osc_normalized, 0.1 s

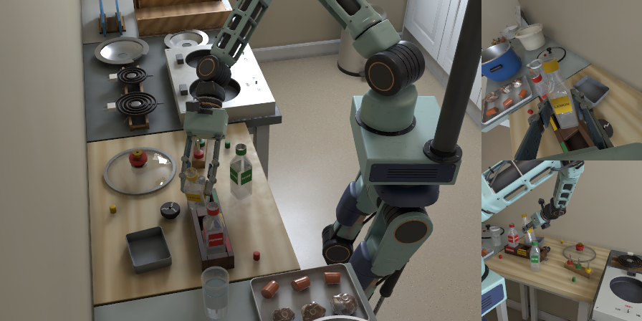R 496 199 1017, 13 78 -61, 99 -16 0, 43. Base. Camera 378 1264 1972, 1 -77 -64, -100 -1 0

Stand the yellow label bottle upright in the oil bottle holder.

[-0.016, -0.006, -0.003, 0.078, -0.012, 0.083, 0.51, 0.000, 0.000, 0.000]
